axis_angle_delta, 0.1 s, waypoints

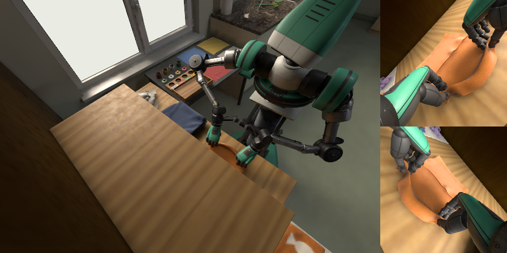R 413 -149 17, 0 1 -100, 93 37 0, 2, tips 16 34 124, 21 51 126, 4 51 125, -13 47 122, -27 49 109. L 416 24 17, 0 -1 -100, -95 30 -1, 1, tips 15 -35 125, 20 -50 126, 4 -51 125, -12 -47 122, -28 -49 109. Base. Camera 879 112 949, -41 -41 -81, -65 76 -6

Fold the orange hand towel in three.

right position: 0.0 -0.1 -0.3; rotation: -0.59 0.55 0.59 0.9; gripper: 0.0; thumb: 0.6 4.4 -2.6; index: -0.3 -2.6 -1.4; middle: 0.1 -1.3 -0.7; ring: 0.0 0.0 0.0; little: 0.0 0.0 0.0
left position: 0.0 0.1 -0.3; rotation: -0.36 0.93 0.09 0.9; gripper: 0.0; thumb: 0.7 -4.6 -2.7; index: -0.2 2.5 -1.4; middle: 0.1 1.2 -0.7; ring: 0.0 -0.1 0.0; little: 0.0 -0.1 0.0
base: 0.0 0.0 0.0
